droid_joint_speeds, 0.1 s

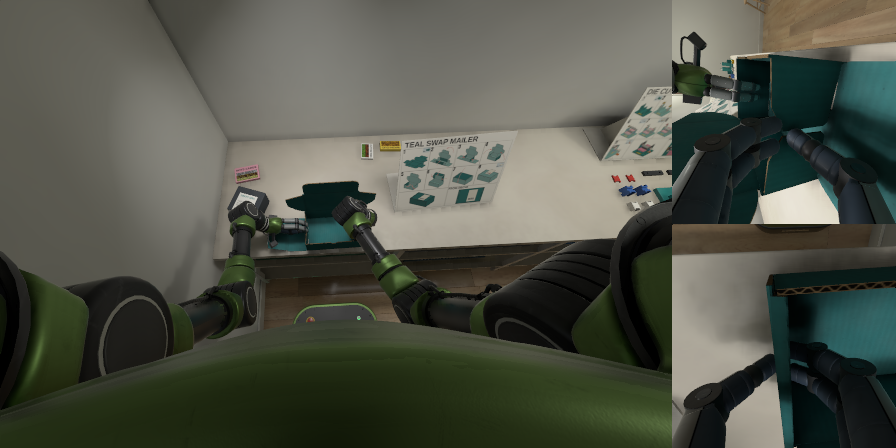R joints -25 2 77 -37 -88 -60, 463 -116 43, 16 6 -99, -5 100 5, 4, tips 0 -12 143, 12 9 144, -12 9 145. L joints 9 6 63 27 -75 -107, 460 100 59, 1 -92 -40, 0 40 -92, 5, tips 0 11 146, 12 -11 147, -12 -11 147. Torso joints 797. Base. Camera 89 -4 978, 39 -2 -92, -6 -100 0

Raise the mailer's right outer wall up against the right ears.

[0.17, -0.38, 0.30, 0.16, 0.75, 0.13, 1.00, 0.000, -0.009, 0.005, 0.000, 0.009, 0.006, 0.000, 0.000, 0.000, 0.00, 0.00, 0.00, 0.00, 0.00, 0.00, 1.00, 0.000, 0.000, 0.000, 0.000, 0.000, 0.000, 0.000, 0.000, 0.000, 0.000, 0.000, 0.000, 0.00]
